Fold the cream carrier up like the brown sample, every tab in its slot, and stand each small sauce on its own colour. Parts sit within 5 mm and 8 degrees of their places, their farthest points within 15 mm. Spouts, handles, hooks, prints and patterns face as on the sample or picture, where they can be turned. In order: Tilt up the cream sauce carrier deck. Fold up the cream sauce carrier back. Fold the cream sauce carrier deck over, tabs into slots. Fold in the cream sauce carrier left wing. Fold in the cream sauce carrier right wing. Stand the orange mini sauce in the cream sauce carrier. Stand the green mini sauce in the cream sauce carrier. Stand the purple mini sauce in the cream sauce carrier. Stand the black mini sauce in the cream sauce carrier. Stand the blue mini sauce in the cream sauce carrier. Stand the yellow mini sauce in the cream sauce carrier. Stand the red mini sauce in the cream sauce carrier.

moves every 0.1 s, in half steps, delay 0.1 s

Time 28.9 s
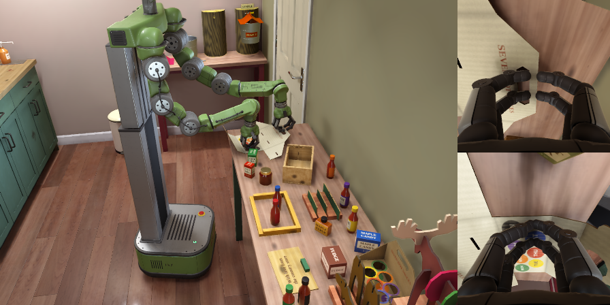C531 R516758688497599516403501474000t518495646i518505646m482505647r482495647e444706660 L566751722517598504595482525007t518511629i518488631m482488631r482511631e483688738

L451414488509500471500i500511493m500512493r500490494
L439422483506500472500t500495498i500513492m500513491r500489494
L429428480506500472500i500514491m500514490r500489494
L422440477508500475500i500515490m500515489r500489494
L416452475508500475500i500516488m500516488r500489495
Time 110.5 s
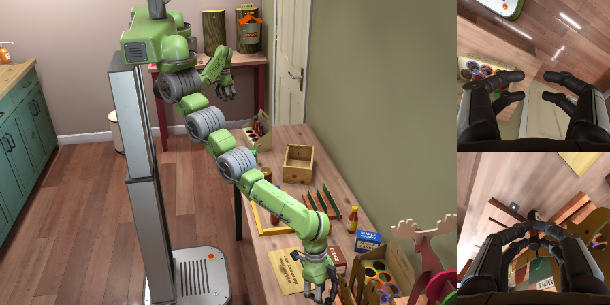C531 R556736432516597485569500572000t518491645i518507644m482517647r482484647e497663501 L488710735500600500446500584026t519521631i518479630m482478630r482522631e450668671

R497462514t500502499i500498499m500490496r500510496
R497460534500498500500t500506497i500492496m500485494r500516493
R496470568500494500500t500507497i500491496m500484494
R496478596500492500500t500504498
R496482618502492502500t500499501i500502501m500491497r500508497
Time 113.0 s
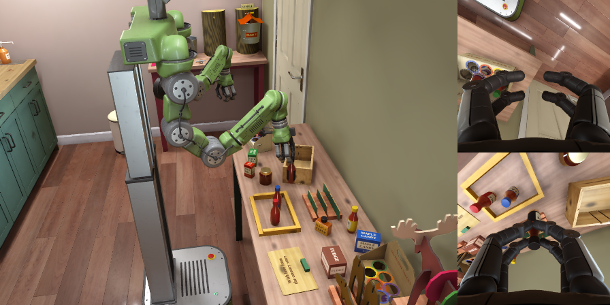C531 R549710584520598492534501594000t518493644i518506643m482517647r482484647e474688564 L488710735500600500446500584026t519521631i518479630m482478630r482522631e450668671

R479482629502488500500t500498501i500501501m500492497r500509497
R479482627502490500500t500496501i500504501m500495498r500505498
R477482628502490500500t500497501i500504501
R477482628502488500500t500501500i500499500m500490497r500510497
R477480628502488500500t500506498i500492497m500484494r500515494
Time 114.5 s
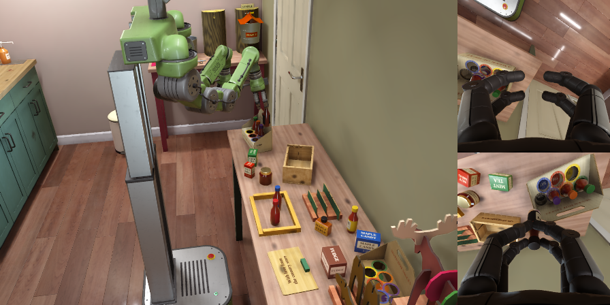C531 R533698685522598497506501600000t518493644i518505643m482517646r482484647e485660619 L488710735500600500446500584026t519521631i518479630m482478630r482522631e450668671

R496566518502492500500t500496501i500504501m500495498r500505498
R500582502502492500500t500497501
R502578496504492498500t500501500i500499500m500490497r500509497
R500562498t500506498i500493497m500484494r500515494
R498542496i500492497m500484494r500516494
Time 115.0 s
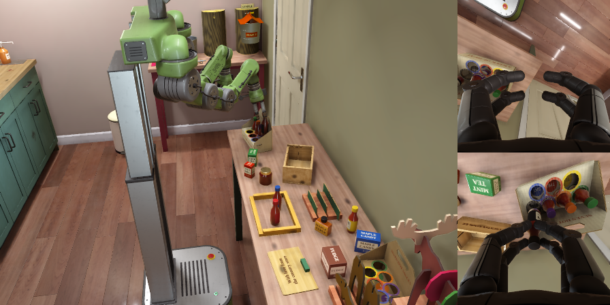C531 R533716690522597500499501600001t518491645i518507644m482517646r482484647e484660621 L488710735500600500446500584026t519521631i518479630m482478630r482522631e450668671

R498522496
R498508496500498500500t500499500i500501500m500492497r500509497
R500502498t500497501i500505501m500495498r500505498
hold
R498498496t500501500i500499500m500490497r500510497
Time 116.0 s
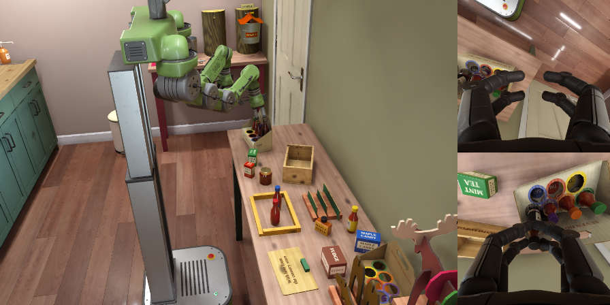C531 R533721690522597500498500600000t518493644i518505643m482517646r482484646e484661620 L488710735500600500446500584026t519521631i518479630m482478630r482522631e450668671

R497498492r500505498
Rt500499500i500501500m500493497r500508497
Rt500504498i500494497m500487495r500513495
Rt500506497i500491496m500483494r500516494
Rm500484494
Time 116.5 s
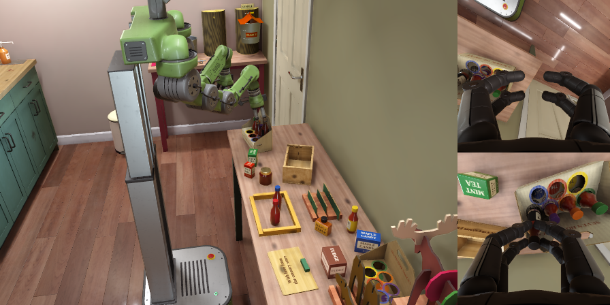C531 R533721689522598500498500600000t518492644i518506643m482517646r482484647e484662620 L488710735500600500446500584026t519521631i518479630m482478630r482522631e450668671

Rt500501500i500498500m500488496r500512496
Rt500497501i500505502m500495498r500505498
hold
Ri500502501m500493498r500507498
Rt500503499i500495498m500487496r500513496
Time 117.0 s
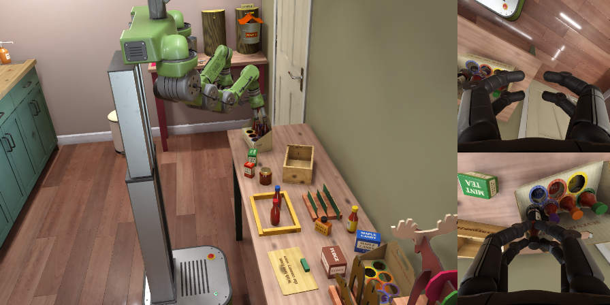C531 R533721689522598500498500600003t518490645i518509645m482517647r482483647e484662620 L488710735500600500446500584026t519521631i518479630m482478630r482522631e450668671

Rt500506498i500491496m500484494r500516494
Rt500506498
Rt500504498
R496496498t500497501i500504502m500495498r500505498
hold
R496498498t500497501r500506498
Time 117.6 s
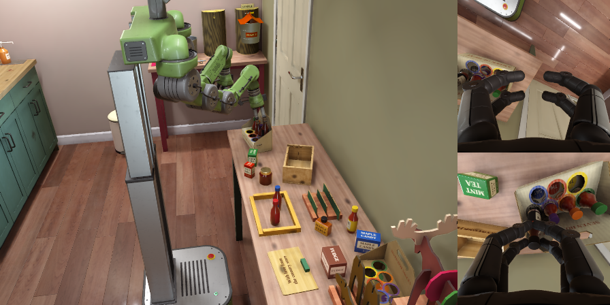C531 R532720689522598500498500600000t518491645i518507644m482517647r482483647e484662620 L488710735500600500446500584026t519521631i518479630m482478630r482522631e450668671

R496502498t500502499i500497498m500488496r500512496
R496508498t500506497i500491495m500484493r500516493
R496514496i500492496m500484494
R496510496
Rt500497501i500505502m500495498r500505498
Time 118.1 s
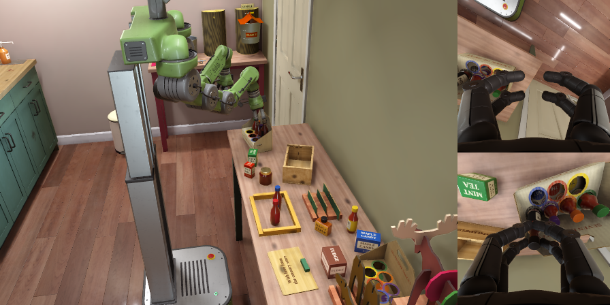C531 R532723689522598500498500600000t518493644i518505643m482517646r482484646e484662620 L488710735500600500446500584026t519521631i518479630m482478630r482522631e450668671

Rt500497502
Ri500504502
Rt500503499i500496499m500488496r500512496
Rt500507497i500491496m500484494r500516494
R498508498t500506497i500491496m500484494r500516494
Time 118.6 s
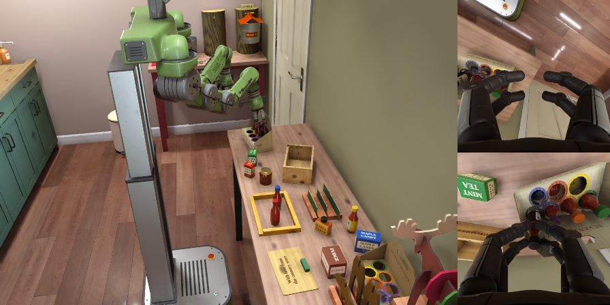C531 R532723689522598500498500600000t518493644i518506644m482517646r482484646e484662620 L488710735500600500446500584026t519521631i518479630m482478630r482522631e450668671

R498530498i500494497
R498544496t500498501i500502501m500493498r500507498
R498544496t500496502i500504502m500495499r500505499
R498534498t500497501
R498518498t500501499i500498499m500490496r500510496
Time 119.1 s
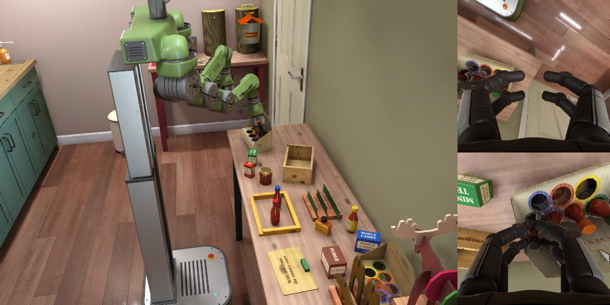C531 R532733689522598500498501600001t518490645i518508644m482517647r482483647e484662620 L488710735500600500446500584026t519521631i518479630m482478630r482522631e450668671

R498506498t500506497i500492496m500484494r500516494
Ri500491496m500484494
R498498496i500494497m500484494r500516494
Rt500498501i500503501m500493497r500507497
Rt500497501i500505502m500495498r500505498
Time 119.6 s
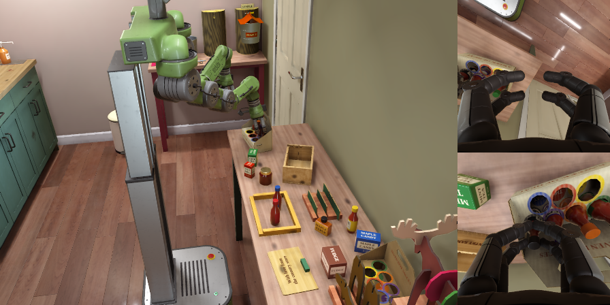C531 R532735689522598500498500600000t518493644i518505643m482517646r482484647e484661621 L488710735500600500446500584026t519521631i518479630m482478630r482522631e450668671

Rt500497501
Rt500502499i500498499m500489496r500511496
Rt500506498i500491496m500484494r500516494
Rm500484494
hold
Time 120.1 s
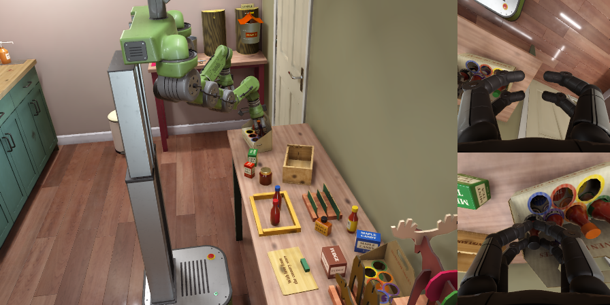C531 R532735689522598500498500600000t518493644i518505643m482517646r482484646e484661621 L488710735500600500446500584026t519521631i518479630m482478630r482522631e450668671

Rt500498501i500502501m500493498r500507498
Rt500496502i500504502m500495499r500505499
Rt500497501
Rt500501499i500498499m500490496r500510496
Rt500506497i500492496m500484494r500516493
Rt500506497r500516493
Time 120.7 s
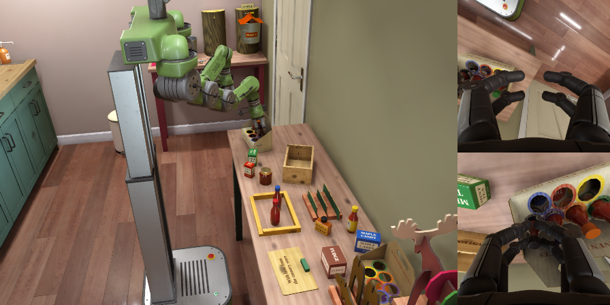C531 R532735689522598500498500600000t518491645i518507644m482517647r482484647e484661621 L488710735500600500446500584026t519521631i518479630m482478630r482522631e450668671

Rm500484494
Rt500498501i500503501m500492498r500507498
Rt500497501i500505502m500495498r500505498
Rt500497501i500504502m500494498
Rt500501499i500498499m500489496r500510496
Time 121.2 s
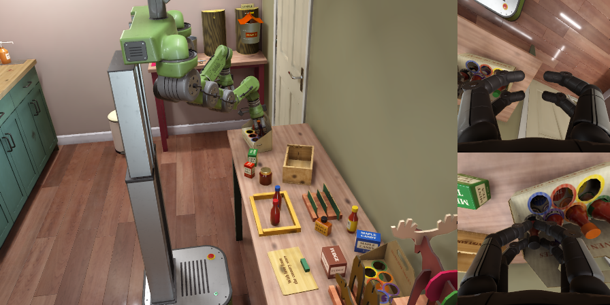C531 R532735689522598500498500600003t518490645i518509644m482517647r482483647e484661621 L488710735500600500446500584026t519521631i518479630m482478630r482522631e450668671

Rt500506498i500491496m500484494r500516494
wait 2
Rt500498501i500503502m500493498r500507498
Rt500497501i500505502m500495498r500505498
Rt500497501
Rt500501499i500498499m500490496r500510496
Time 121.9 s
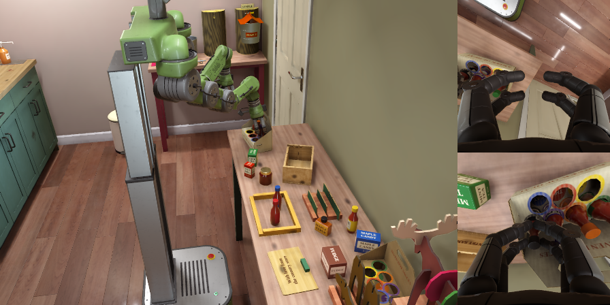C531 R532735689522598500498500600000t518491645i518507644m482517647r482484647e484661621 L488710735500600500446500584026t519521631i518479630m482478630r482522631e450668671

Rt500506498i500491496m500484494r500516494
Rm500484494r500516494
hold
Rt500501499i500498499m500488496r500512496
Rt500496501i500504502m500495499r500505499
hold
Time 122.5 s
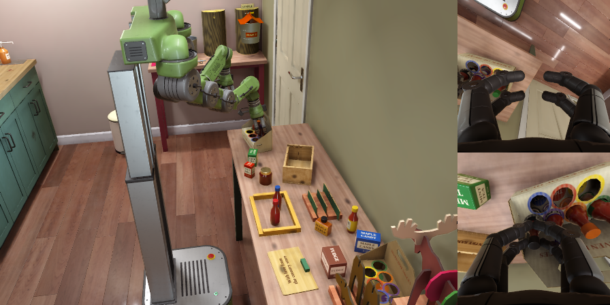C531 R532735689522598500498500600000t518492644i518506644m482517647r482484647e484661621 L488710735500600500446500584026t519521631i518479630m482478630r482522631e450668671

hold
Rt500503499i500497498m500489496r500511496
Rt500507497i500491495m500483493r500517493
Ri500491496
Rt500503498i500495498m500485494r500515494
Rt500497501i500505502m500495498r500505498
hold
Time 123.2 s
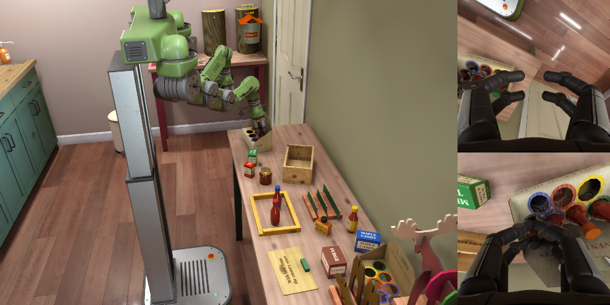C531 R532735689522598500498500600000t518493644i518505643m482517646r482484647e484661621 L488710735500600500446500584026t519521631i518479630m482478630r482522631e450668671

Rt500497502i500504502
Rt500502500i500497500m500490497r500511497
Rt500506498i500491496m500484494r500516494
hold
Rt500499499i500500499m500490496r500509496
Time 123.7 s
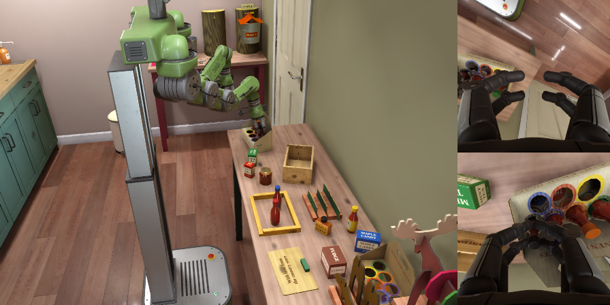C531 R532735689522598500498500600000t518493644i518505643m482517646r482484647e484661621 L488710735500600500446500584026t519521631i518479630m482478630r482522631e450668671

R498498498t500490502i500511503m500500499r500500499
Rt500486502i500516503m500504500r500495500
R496496496t500489502i500514503m500505500r500495500
R496492496m500505500r500495500
R496484496m500502500r500498500
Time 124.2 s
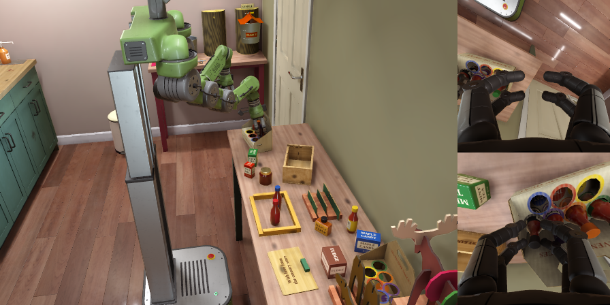C531 R532734689522597500498500600024t518479646i518520646m482521646r482480647e484661621 L488710735500600500446500584026t519521631i518479630m482478630r482522631e450668671

R498462496
R499446488500502500500
R500442460500506500500
R499452426500508500500
R497472391500512502500
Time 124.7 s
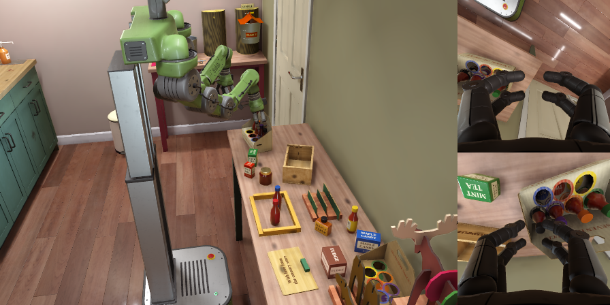C531 R532723684522597500501500600026t518479646i518521647m482522646r482478647e483666617 L488710736500600500446500584026t519521631i518479630m482478630r482522631e450668671

R499490369500516504500
R500502361500518504500
R500508361498518502500
R500510361498518502500
R500510361498518504500
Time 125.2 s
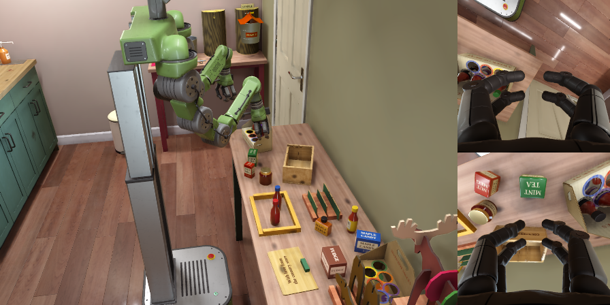C531 R532722646520598499516498599026t518479646i518521647m482522646r482478647e477688589 L488710735500600500446500584026t519521631i518479630m482478630r482522631e450668671

R500510363498518504500
R500510363498518504500
R500510361498518502500
R500510361498518502500
R500510359498518504500
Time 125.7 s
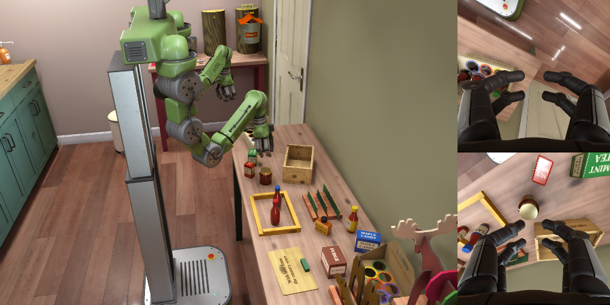C531 R532724613518598497531498595026t518479646i518521647m482522646r482478647e470694572 L488710735500600500446500584026t519521631i518479630m482478630r482522631e450668671

R502510362498518504500
R502510364498518502500
R501512370496516502500
R504514390496514502500
R506516414498510500500
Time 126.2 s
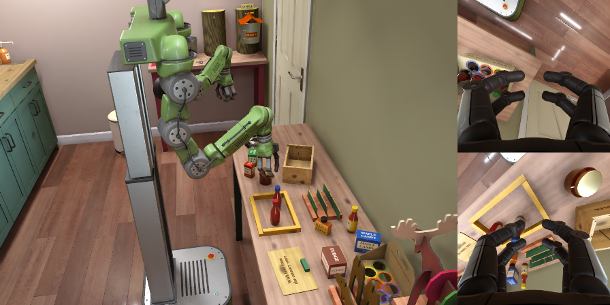C531 R533726578515599494545499589026t518479646i518521647m482522646r482478647e459697559 L488710735500600500446500584026t519521631i518479630m482478630r482522631e450668671

R505514444498506500500
R505510470
R503506486498502500500
R503504494
hold
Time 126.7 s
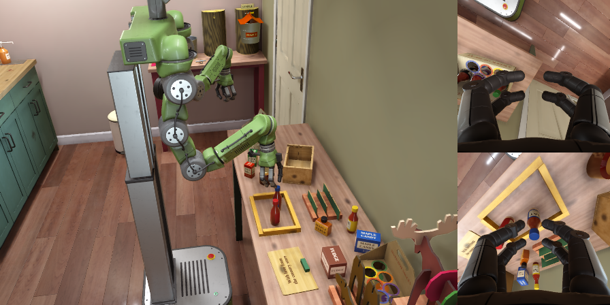C531 R534729568514599493549499587026t518479646i518521647m482522646r482478647e456697557 L488710735500600500446500584026t519521631i518479630m482478630r482522631e450668671

R498500498
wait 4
R498500500
hold
R498500500
hold
hold
R500524498t500501500i500499500r500501500
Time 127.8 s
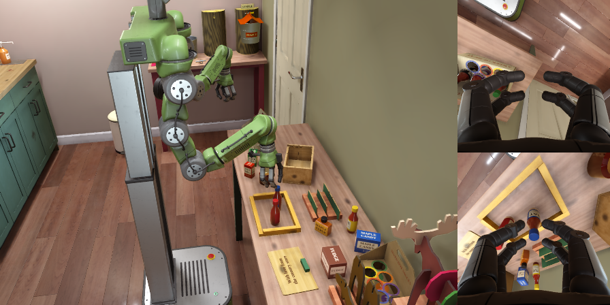C531 R534729568514599493549500587026t518479646i518521647m482522646r482478647e456698557 L488710735500600500446500584026t519521631i518479630m482478630r482522631e450668671

R500544498t500504500i500495500m500496500r500505500
R498532498
R498510498t500504500i500495500m500496500r500505500
Rt500504500i500495500m500496500r500505500
Rt500504500i500495500m500501500r500501500
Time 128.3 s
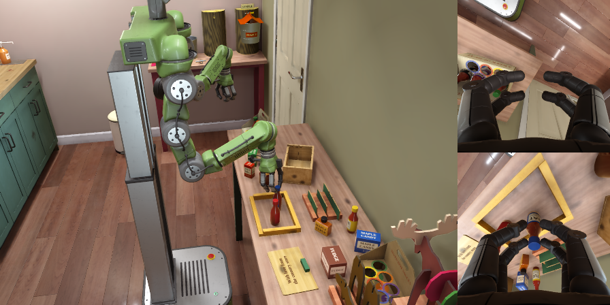C531 R535736568514599493549500587018t518483646i518517647m482519646r482482647e455699557 L488710735500600500446500584026t519521631i518479630m482478630r482522631e450668671

Rt500504500i500495500r500499500
Rt500504500i500496500
Rt500502499i500497498m500494498r500506498
Rt500505498i500491496m500488497r500513496
Rt500508496i500487494m500483495r500518494
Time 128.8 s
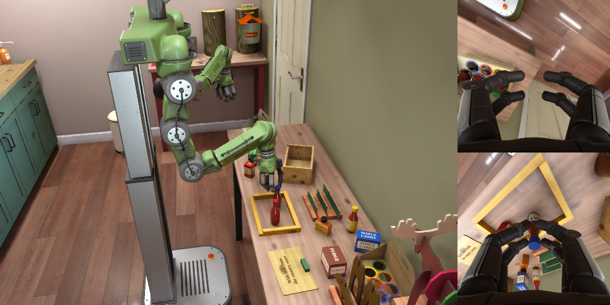C531 R535736568514599493549500587005t518489646i518510646m482518646r482484646e455699556 L488710735500600500446500584026t519521631i518479630m482478630r482522631e450668671

R498498500m500483495r500517494
R498494500i500493497m500485495r500516494
R498486498t500498501i500503501m500494498r500506498
R498470500
R498446504m500494498
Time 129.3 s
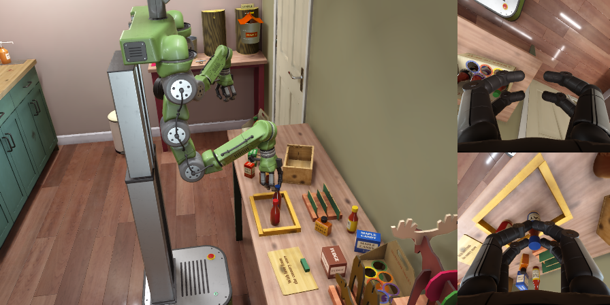C531 R535734568514599493549500587000t518492645i518505644m482518647r482485647e455699557 L488710735500600500446500584026t519521631i518479630m482478630r482522631e450668671

R496426518500496500500t500502500i500498500m500490497r500510497
R494418548500492500500t500506498i500492497m500485495r500516494
R489424581500488502500t500506497i500491496m500483494r500517493
R484446609500482502500i500493497m500485495r500516494
R483466623500480500500t500498500i500503501m500494498r500506498
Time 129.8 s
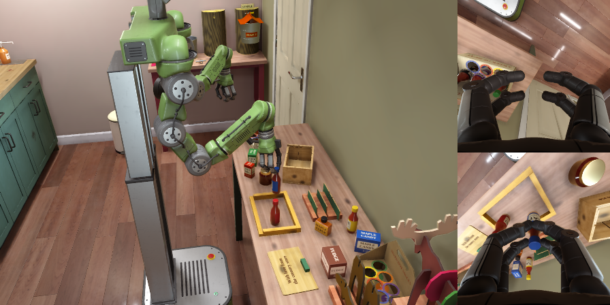C531 R534717578514599493544500590000t518492645i518505644m482518647r482485647e461691559 L488710735500600500446500584026t519521631i518479630m482478630r482522631e450668671

R484478631502478500500
R484482631502478502500t500498501
R484484631502478500500t500502499i500498499m500490496r500510496
R482484631504478500500t500506498i500492496m500484494r500515494
R482482631504478500500t500506497i500490496m500483494r500517493
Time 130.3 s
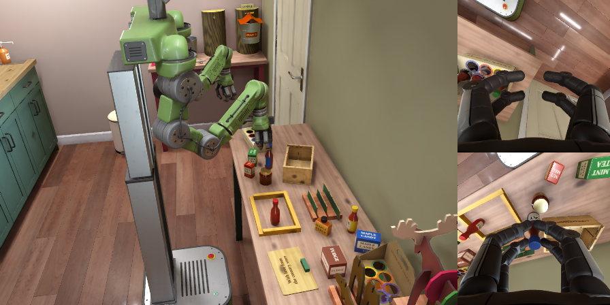C531 R529710617515599495523501597000t518491645i518506644m482518647r482485647e471681574 L488710735500600500446500584026t519521631i518479630m482478630r482522631e450668671

R482482631502478500500t500504498i500493497m500485494r500516494
R482482633502478500500t500497501i500502501m500494498r500506498
R482482633504478500500i500503501
R484482633504478498500
R484484631504478498500t500502499i500498499m500490497r500510496
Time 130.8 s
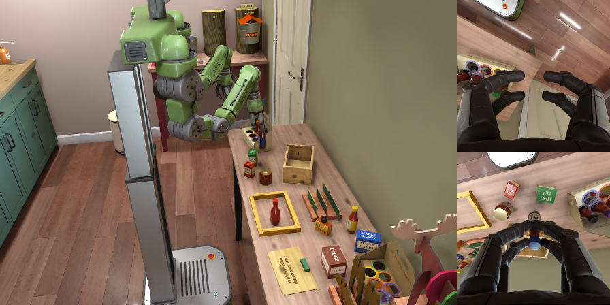C531 R525706653514599498503501600000t518490645i518506644m482518647r482484647e478675598 L488710735500600500446500584026t519521631i518479630m482478630r482522631e450668671

R482486631504476498500t500506498i500492497m500485495r500516494
R483494625504476498500t500507497i500491496m500483494r500517493
R486518611504476498500t500505498i500493497m500485494r500516494
R488542587504476498500t500498501i500503501m500494498r500506498
R493558552504480498500
